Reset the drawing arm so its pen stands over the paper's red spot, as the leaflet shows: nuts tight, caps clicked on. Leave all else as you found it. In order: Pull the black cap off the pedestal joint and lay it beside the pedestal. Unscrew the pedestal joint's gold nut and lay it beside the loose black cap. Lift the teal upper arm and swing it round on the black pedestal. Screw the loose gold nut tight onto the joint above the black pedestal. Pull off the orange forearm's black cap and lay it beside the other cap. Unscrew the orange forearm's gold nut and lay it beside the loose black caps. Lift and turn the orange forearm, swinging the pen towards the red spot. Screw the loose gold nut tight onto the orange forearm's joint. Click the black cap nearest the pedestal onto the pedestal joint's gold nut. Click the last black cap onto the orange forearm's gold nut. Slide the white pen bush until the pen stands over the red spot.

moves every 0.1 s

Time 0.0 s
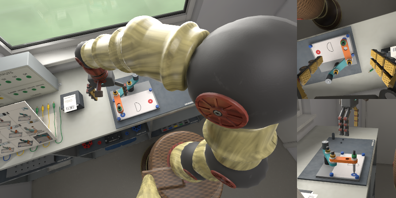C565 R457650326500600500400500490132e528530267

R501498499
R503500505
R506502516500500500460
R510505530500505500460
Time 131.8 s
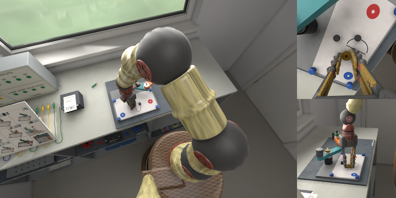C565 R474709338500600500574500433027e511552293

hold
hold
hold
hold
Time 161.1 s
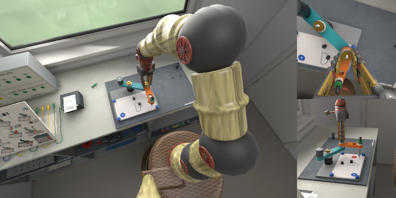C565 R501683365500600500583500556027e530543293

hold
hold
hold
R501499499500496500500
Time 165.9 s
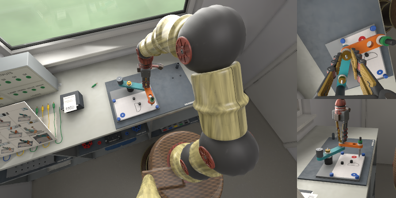C565 R501684365500600500487500401027e530543293

R501498499500560500500
R501498499500561500500
R501498498500561500500
R501498498500560500500
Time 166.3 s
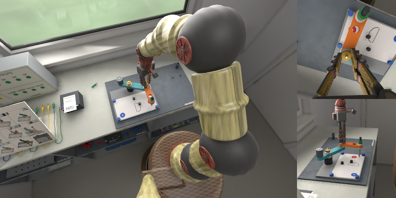C565 R501684365500600500424500435027e530543293

R501498498500560500500
R501498498500561500500
R501498498500561500500
R500498498500560500500
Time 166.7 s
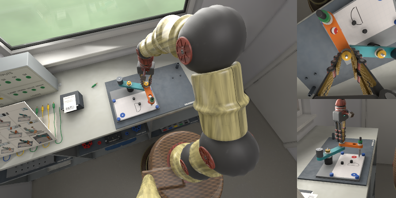C565 R501684365500600500403500523027e530543293

R500498499500560500500
R500498499500560500500
R500498499500561500500
R500498499500561500500
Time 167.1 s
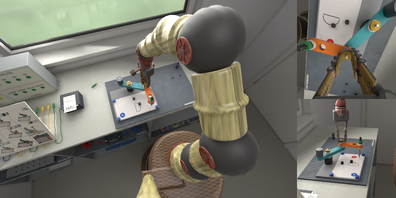C565 R501684365500600501442500582027e530543293

R500498499500561500500
R500498499500560500500
R500498499500560500500
R500498500500560501500
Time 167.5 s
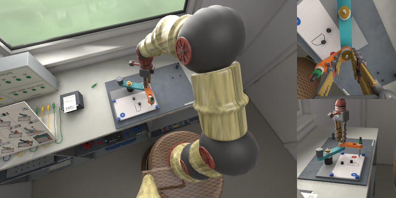C565 R501684365501600500532500595027e530543293

R500498500500561501500
R500498500500557500514
R500498500500537500509
R500498500500515501500
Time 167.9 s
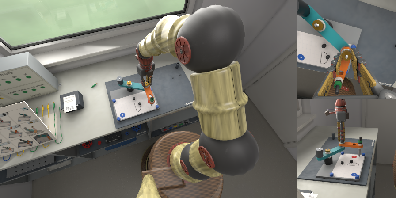C565 R501684365501600500582500557027e530543294

hold
hold
R500498500500500500500
R501499499500496500500
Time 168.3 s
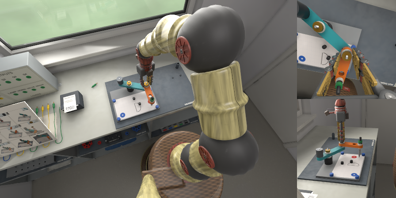C565 R501684365500600500583500556036e530543294

R502498499500477500500
R502498498500455500500
R502498499500442501500
R501499499500440501500
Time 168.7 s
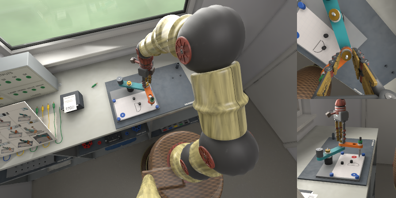C565 R501684365500600500545500589036e530543294

R501499499500440500500
R501498499500439500500
R501498499500439500500
R501498499500440501500
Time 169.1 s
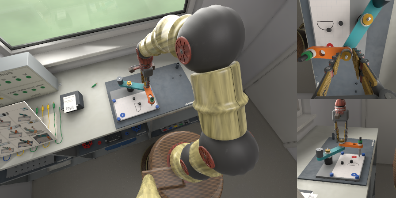C565 R501684365501600500455500589036e530543294

R501498499500440501500
R501498499500440501500
R502498499501439500500
R502499499501439500500
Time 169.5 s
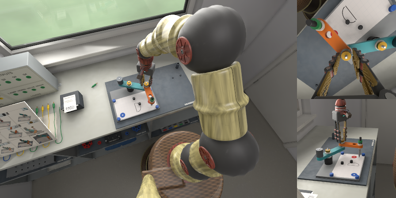C565 R501684365500600500403500526036e530543293

R501499499500440500500
R501498499500440500500
R501498500500440500500
R501498499500439500500
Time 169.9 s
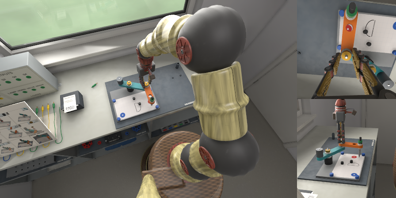C565 R501684365500600500411500455036e530543293

R501498499500440500500
R501498499500440500500
R501499499500440501500
R501499499500439501500
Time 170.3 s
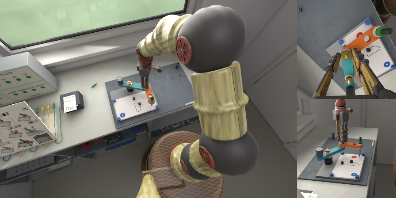C565 R501684365500600500483499401036e530543294

R501499499500439500500
R501498499501440500500
R501498499501440500500
R501498499500440501500
